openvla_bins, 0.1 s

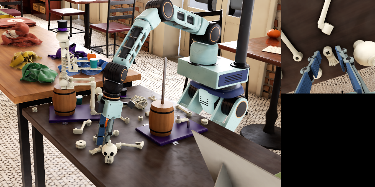R -144 187 1486, -20 94 28, 47 34 -82, 42. Base. Camera 741, 4 -93 -36

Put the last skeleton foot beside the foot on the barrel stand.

128 128 129 128 128 128 78 128 128 128
